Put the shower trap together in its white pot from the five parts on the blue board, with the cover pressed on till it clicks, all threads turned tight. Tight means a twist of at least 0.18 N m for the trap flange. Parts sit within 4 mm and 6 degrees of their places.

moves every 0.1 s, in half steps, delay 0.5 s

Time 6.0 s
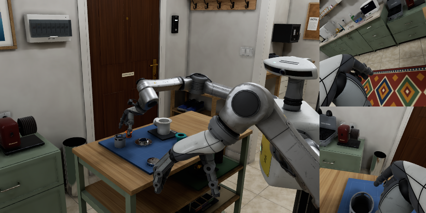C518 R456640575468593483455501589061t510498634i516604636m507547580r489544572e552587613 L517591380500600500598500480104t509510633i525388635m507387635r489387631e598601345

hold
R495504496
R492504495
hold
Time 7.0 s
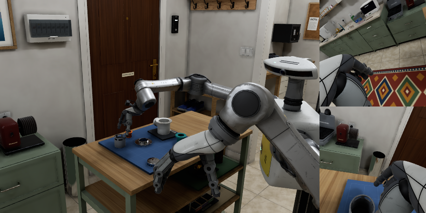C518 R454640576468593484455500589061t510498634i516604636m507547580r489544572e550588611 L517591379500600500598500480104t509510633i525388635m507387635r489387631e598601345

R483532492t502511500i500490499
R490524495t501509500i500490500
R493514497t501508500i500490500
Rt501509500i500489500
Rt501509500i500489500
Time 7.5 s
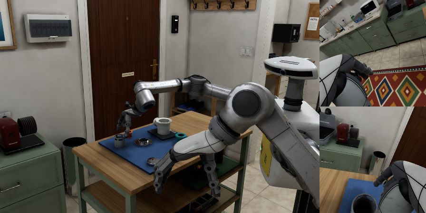C518 R453643575468594484455500589058t510501634i516602636m507547580r489544572e549589610 L518591379500600500598500480104t509510633i525388635m507387635r489387631e598601345

Rt500498500i500496500
Rt500502499i501495499m500500499r500500499
Rt500508499i502490499m500500496r500500497
Rt501515498i502488498
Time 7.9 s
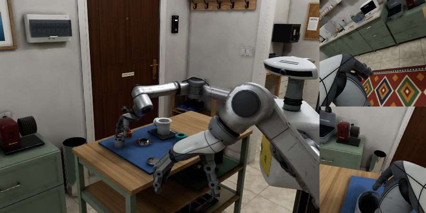C518 R451648575469594484455500589040t512512634i516590636m507547580r489544572e547592608 L517591380500600500598500480104t509510633i525388635m507387635r489387631e598601345

Rt501514499m500500496r500500497
R497500499t501516498i501486498m500500497r500500497
R497494499t501516498m500500497r500500497
R499476498t501515498m500500497r500500497
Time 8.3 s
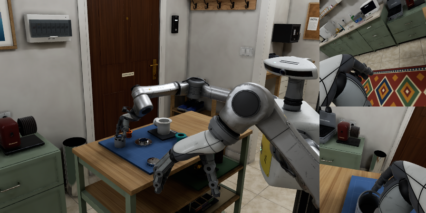C518 R451648574468594484455500589036t512513634i516585636m507547580r489544572e547592608 L517591379500600500598500480104t509510633i525388635m507387635r489387631e598601345

R499454498500502500500t501515498m500500497r500500497
R501428502t501515498m500500497r500501497
R510412508500504500500t501515498m500500497r500501497
R531414523502504499500t501515498m500500497r500501497
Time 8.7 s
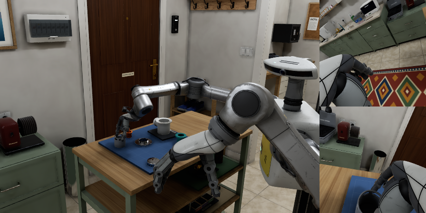C518 R451648574468594484455500589034t513515634i517583635m507547575r489544568e547592608 L517591379500600500598500480104t509510633i525388635m507387635r489387631e598601345

R553428538502504499500t501514498m500501497r500501498
R570456553500504500500t501514498
R580482558499504498500t501514498m500501499r500502499
R585498562499504498500
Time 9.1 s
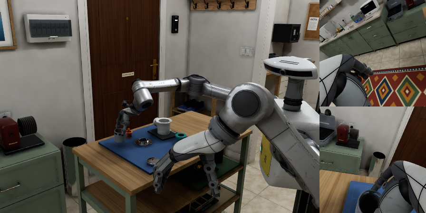C518 R451638575468593484456500590033t513516634i517583635m507547572r489544564e548587608 L517591379500600500598500480104t509510633i525388635m507387635r489387631e598601345

R586502564501504497500
R588504563501504497500
R588504563501504497500
R588504563501504497500
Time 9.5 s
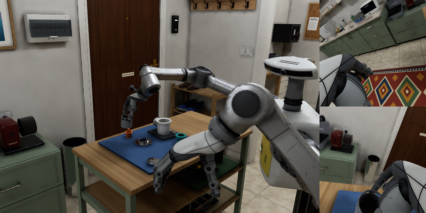C518 R462622582467593486459499591034t513516634i517583635m507548568r489545561e557578617 L518591379500600500598500480104t509510633i525388635m507387635r489387631e598601345

R588504563498504497500
R584504560498504497500
R576504556
R556514540501502497500
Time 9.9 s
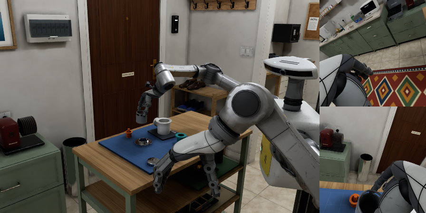C518 R480622596466593487461499592034t513516634i517583635m507548568r489547560e573576631 L517591380500600500598500480104t509510633i525388635m507387635r489387631e598601345

R531520523501502497500
R510516508
hold
R499504498
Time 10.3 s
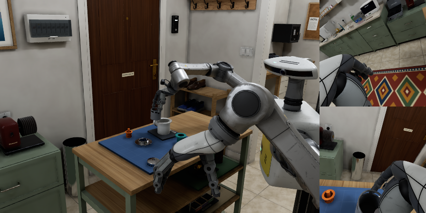C518 R499622609466593487464500593034t513516634i517583635m507548568r489547560e593575642 L518591380500600500598500480104t509510633i525388635m507387635r489387631e598601345

hold
hold
hold
R498506497499500498500
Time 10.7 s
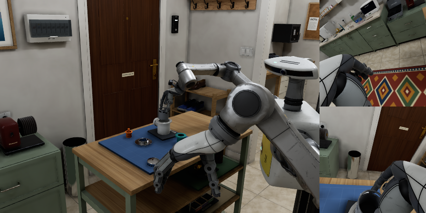C518 R507624615467593488465500594034t513516634i517583635m507548568r489547560e602575646 L518591379500600500598500480104t509510633i525388635m507387635r489387631e599601345

R498508497496500498500
R498514497496500498500
R498518497
R498524497
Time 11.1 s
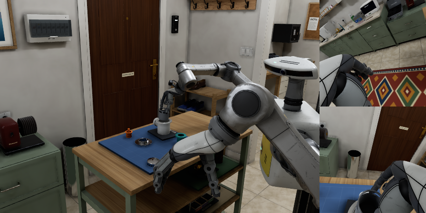C518 R508624615467594488465500594034t513516634i517583635m507548568r489547560e602575646 L518591380500600500598500480104t509510633i525388635m507387635r489387631e598601345

R499528498
R497532499
R496534498
R496534498
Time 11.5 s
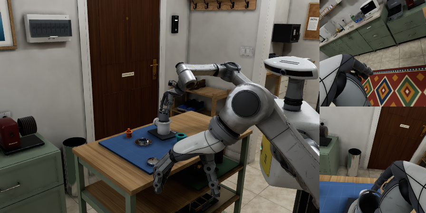C518 R508626615468594486465502594034t513516634i517583635m507548568r489547560e602576646 L517591379500600500598500480104t509510633i525388635m507387635r489387631e598601345

R499530498e508502502
R499518498t503515499i500486498
hold
hold
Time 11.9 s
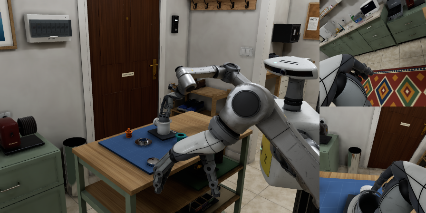C518 R508631615468594486465502594034t513516634i517583635m507548568r489547560e602577646 L517591379500600500598500480104t509510633i525388635m507387635r489387631e598601345

R497502499
Rt503511499i501490499
Rt501504500i500496500
R496500498t500499500i500501500
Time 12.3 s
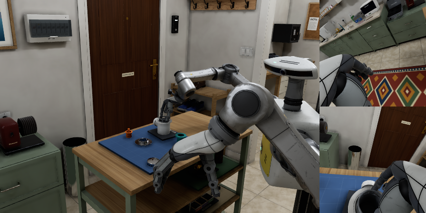C518 R508637615468594486465502594034t513516634i517583635m507548568r489547560e601578646 L517591380500600500598500480104t509510633i525388635m507387635r489387631e598601345

R496498498
R498494497500502500500t500499500
R503478493499504498500i500501500
R511466484501510497500t499497500i500503500
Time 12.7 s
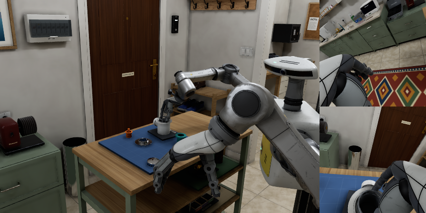C518 R508637615468594486465502594034t513515634i516584635m507548568r489547560e601579646 L517591380500600500598500480104t509510633i525388635m507387635r489387631e598601345

R532470461501518497500t499494500i500508500m500499504r500499503
R552484436502526496500t499491500i501510500m500498507r500497506
R563494424502530496500t498490499i500511500m500498508r500497507
R567500419502530496500t498490499i500511500m500500507r500498507
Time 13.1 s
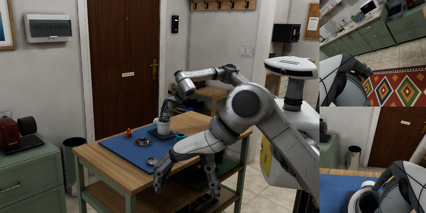C518 R508636615468594486466502594037t512513634i516586635m507548568r489547560e601578646 L517591380500600500598500480104t509510633i525388635m507387635r489387631e598601345

R568506416501530494500i500508500m500501505r500499505e447478470
R567514419503532493500m500501504e439460456
R557532430503532493500r500500502e435460451
R544548443503532493500i500501500e436472453
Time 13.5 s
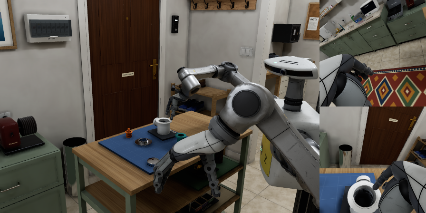C518 R516630606467594491480502598048t511506634i516594635m507547573r489545564e598576644 L518591379500600500598500480104t509510633i525388635m507387635r489387631e599601345

R528552463500526493500e452484462
R516544480501518494500e472490475
R506528491e490496492
Re504498502
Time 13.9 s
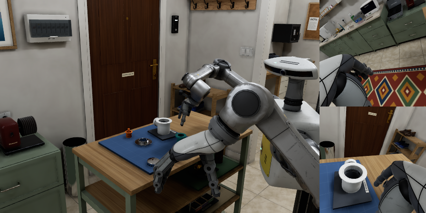C518 R531631590468595500502501600061t510498633i516604635m507547579r489543570e585571637 L517591380500600500598500480104t509510633i525388635m507387635r489387631e598601345

hold
R497502499499500498500
hold
R496504498t500503500i500498500
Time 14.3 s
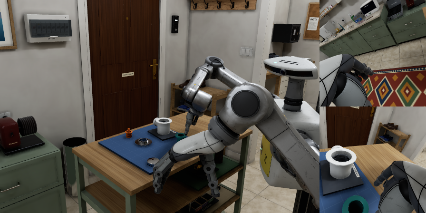C518 R537641584470595506519499598062t510498633i516605635m507547580r489543571e573567627 L517591380500600500598500480104t509510633i525388635m507387635r489387631e598601345

R483514496t501507500i500494500e502494499
R468526499t501510500i500491500e495488492
R464534499t502511500i500490500e492486488
R469534501t502511501i500490500e492488488
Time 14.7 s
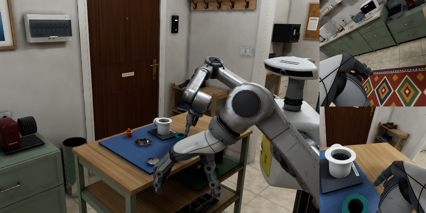C518 R537641583471596506519500598062t510498633i516605635m507547580r489543571e572567627 L517591379500600500598500480104t509510633i525388635m507387635r489387631e598601345

R481524500t502511501i500489500e498492494
R492512498t502511500i500489500
Rt501509500i500489500
Rt499496500i500496500
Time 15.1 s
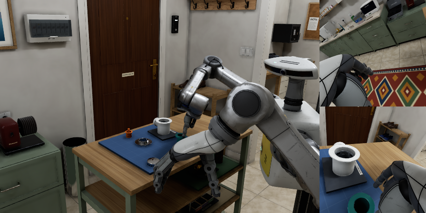C518 R533645583472596506519500598050t511506633i516597635m507547580r489543571e570566625 L517591379500600500598500480104t509510633i525388635m507387635r489387631e598601345

Rt500501499i501495499m500500499r500500499
R497502499499500498500t500508499i501490499m500500496r500500497
Rt501516498i501489498
Rt501515498m500500497r500500497
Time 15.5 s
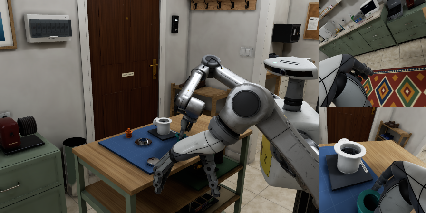C518 R530649584471596506519500598033t513517634i516585635m507547580r489543571e568564622 L517591379500600500598500480104t509510633i525388635m507387635r489387631e598601345

Rt501516498i501486498m500500497r500500497
R496500498t501515498m500500497r500500497
R496494498t501515498m500500497r500500497
R498474497t501515498m500500497r500501497
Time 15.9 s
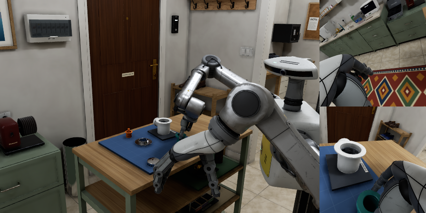C518 R530649584472596505519500598033t513516634i516583635m507547578r489543569e568565622 L517591379500600500598500480104t509510633i525388635m507387635r489387631e598601345

R497450499500498500500t501515498m500500497r500501497
R494424506500494500500t501515498m500500497r500501497
R486408516500492500500t501515498m500500497
R470414538500492500500t501515498m500501497r500501498
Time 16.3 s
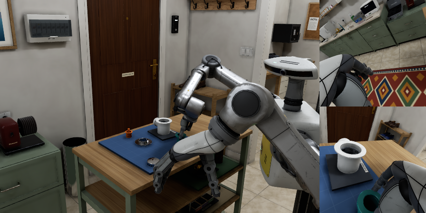C518 R530648584472596505519500598032t513517634i516583635m507547574r489543566e568564622 L517591379500600500598500480104t509510633i525388635m507387635r489387631e598601345

R453432561500492500500t501515498
R441462578500492500500t501515498r500502499
R434484590501492502500t501515498e550508534
R434498590503492501500t501515498e540510529
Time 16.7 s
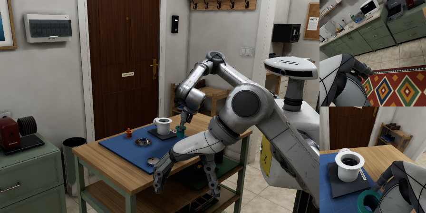C518 R529636584472596504516501599032t513517634i516583635m507547570r489545562e573559624 L517591379500600500598500480104t509510633i525388635m507387635r489387631e598601345

R440502584503492501500t501515498
R454512562t501515498
R470520538502496503500t501515498
R485516517t501515498
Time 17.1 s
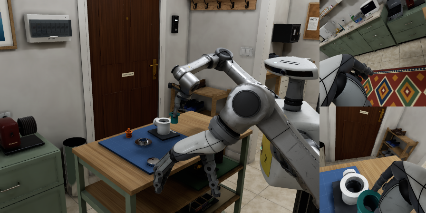C518 R520623598472596502510501599032t513517634i516583635m507548568r489546560e584556630 L518591380500600500598500480104t509510633i525388635m507387635r489387631e598601345

R493508504t501515498
Rt501515498
Rt501515498
R496504498t501515498
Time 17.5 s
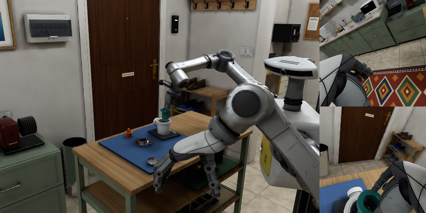C518 R509624614472596501505501600032t513517634i516583635m507548568r489547560e589558633 L517591380500600500598500480104t509510633i525388635m507387635r489387631e599601345

R495508496502500499500t501515498
R497514495503500498500t501515498
R497520495503500498500t501515498
R498524497t501515498
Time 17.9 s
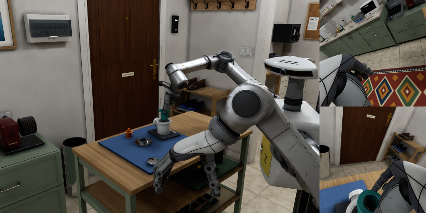C518 R508625615471596501504500600032t513517634i516583635m507548568r489547560e589559634 L518591379500600500598500480104t509510633i525388635m507387635r489387631e599601345

R496530498t501515498
R497536499t501515498
R497540499t500515498
R498536497t500515498
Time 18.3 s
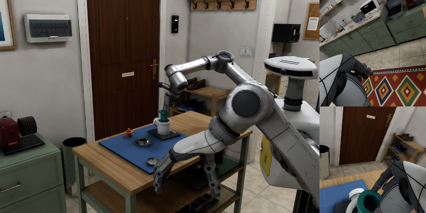C518 R508627615472596503504499600032t513517634i516583635m507548568r489547560e588560634 L517591379500600500598500480104t509510633i525388635m507387635r489387631e598601345

R498522497t500515498
R499508498t500515498
Rt500514498i502485498
Rt500514498
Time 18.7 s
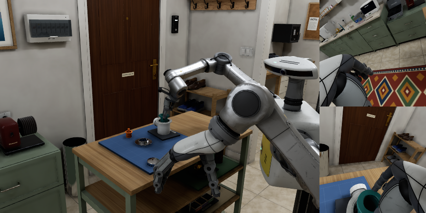C518 R508633615472596503505498600032t513517634i516583635m507548568r489547560e586562634 L517591380500600500598500480104t509510633i525388635m507387635r489387631e598601345

Rt500511499i501489499
Rt500504500i500496500
R497502499t500499500i499500500
R497500499i500501500
R496494498t500499500
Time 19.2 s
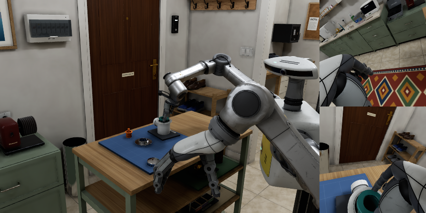C518 R508637614472596503504498600032t513517634i516583635m507548568r489547560e585564634 L518591379500600500598500480104t509510633i525388635m507387635r489387631e599601345

R493480493502494499500t500499500i500501500
R487466487502486496500t500497500i500503500
R474470474503476493500t499494500i500507500m500499504r500499503
R459480462503470491500i500507500m500499506r500499506e489484486
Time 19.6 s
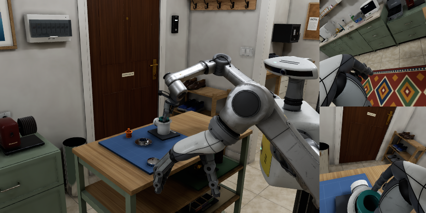C518 R508637615472596503504498600034t513516634i516584636m507548568r489547560e585564634 L517591379500600500598500480104t509510633i525388635m507387635r489387631e598601345

R448492452505466490500m500500506
R446500449503464491500m500500507r500499506
R449504450505464492500m500500506r500498505
R451504453505466492500m500499505r500498504
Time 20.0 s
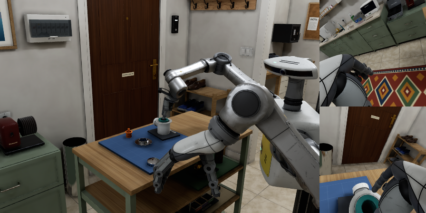C518 R506632613474596502498497600037t513514634i516587636m507548568r489547560e585562634 L518591379500600500598500480104t509510633i525388635m507387635r489387631e598601345

R454512454503464491500
R456520457503464491500r500500501
R460526464502464492500m500500501
R465532468502464492500
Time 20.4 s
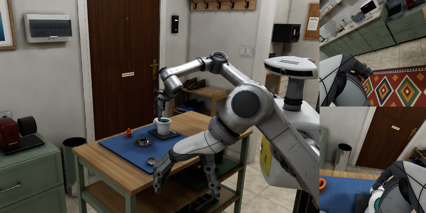C518 R497630603481598499473496596045t512509634i516592636m507547576r489545568e579560629 L517591379500600500598500480104t509510633i525388635m507387635r489387631e599601345

R470542472503464493500
R475548476505464492500
R478554481503466491500
R484556486502470492500
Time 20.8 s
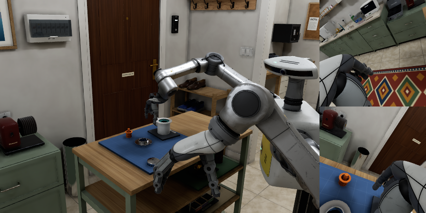C518 R488632594489599498449496586044t512509634i516592636m507547580r489544571e572561624 L517591379500600500598500480104t509510633i525388635m507387635r489387631e599601345

R490548492501476494500
R494536494501482497500
R495520496
hold
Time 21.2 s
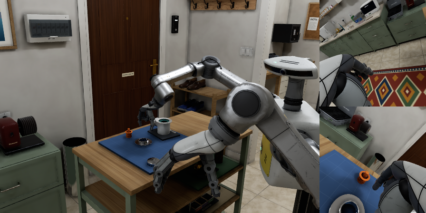C518 R483641588496600499428498569044t512509634i516592636m507547580r489544571e567566622 L517591380500600500598500480104t509510633i525388635m507387635r489387631e599601345

R497502499500500500500
hold
hold
R496512493e503496501
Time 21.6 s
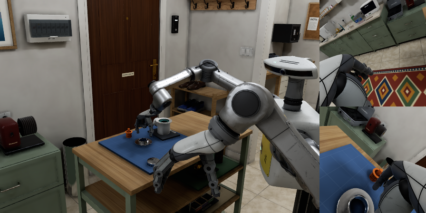C518 R481649587500600500418500557044t512509634i516592636m507547580r489544571e565571623 L517591380500600500598500480104t509510633i525388635m507387635r489387631e599601345

R494520490t500503500i500496500
R492526488t501506500
R494530490t501508500
R496526493t500502500i500496500
R497520495t500502500i500496500
R496514498t500501500i500496500
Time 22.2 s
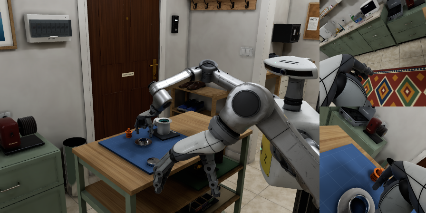C518 R481650587500600500417500557044t512509634i516592636m507547580r489544571e565571623 L518591380500600500598500480104t509510633i525388635m507387635r489387631e599601345

R496510498
Rt500502500
Rt500499500i501497500
Rt500505499i501492499m500500498r500500499
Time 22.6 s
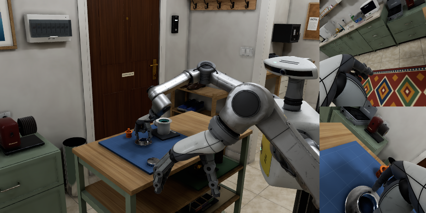C518 R480655585500600500418500557036t513515634i516588636m507547580r489544571e562573621 L517591379500600500598500480104t509510633i525388635m507387635r489387631e599601345

Rt501510499i502487498m500500496r500500497
Rt501512499i502485498
Rt501513498i502487498m500500497r500500497
Rt501513498m500500497r500500497
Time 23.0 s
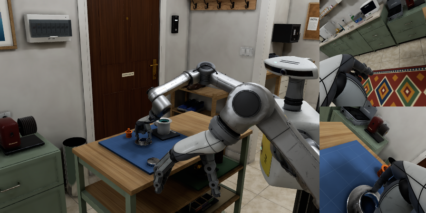C518 R480656585500600500418500557034t513516634i516585636m507547580r489544571e562574621 L518591379500600500598500480104t509510633i525388635m507387635r489387631e599601345

Rt501513498i501488498m500500497r500500497
Rt501513498m500500497r500500497
Rt501512498m500500497r500501497
Rt501512498m500500497r500501497
Rt500512498m500500497r500501497
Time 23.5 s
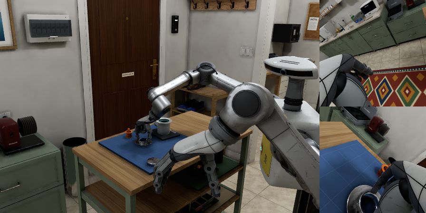C518 R480657585500600500418500557029t513518634i517580635m507547576r489544567e562574621 L518591379500600500598500480104t509510633i525388635m507387635r489387631e598601345

R499504498t500513499m500500497
R499500498t500513499m500501498r500501498
R497482499500498500500t500512499m500501498
R497460499500496500500t500512498i501487498m500501499r499502499
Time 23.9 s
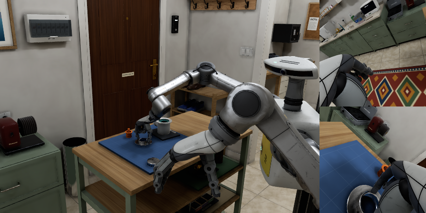C518 R480657585500600500417500556029t513518634i516580635m507547572r489544564e562574621 L518591379500600500598500480104t509510633i525388635m507387635r489387631e599601345

R501432502500492500500t500512498m500501499
R506416506500490500500t500512498
R517412520500488500500t501513498
R532422534501486497500t501513498
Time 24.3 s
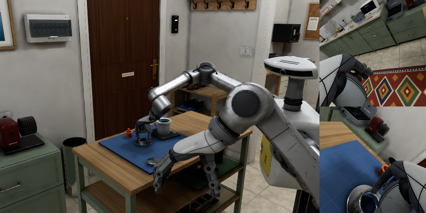C518 R480656585500600500417500556029t513518634i516580635m507547569r489545561e562574621 L517591380500600500598500480104t509510633i525388635m507387635r489387631e599601345

R549446554501486497500t501513498
R559470567499488498500t501513498
R563490572499488498500t501513498e604500559
R564498571499488498500t501513498e606504554
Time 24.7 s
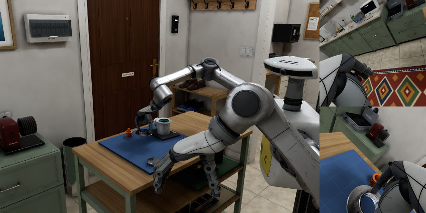C518 R481641586499600500414499551030t513518634i516579635m507549568r489547560e567568623 L517591379500600500598500480104t509510633i525388635m507387635r489387631e599601345

R563502569500488500500t501512498e604510547
R557504563500490500500t501512498
R541512545499492498500t501512498
R521518525499494498500t501513498
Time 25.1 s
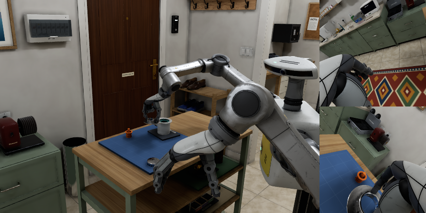C518 R492631598500600500410500543030t513518634i516580635m507549568r488547560e582564633 L518591380500600500598500480104t509510633i525388635m507387635r489387631e598601345

R506516510t501513498
Rt501513498
Rt501513498
Rt500513498
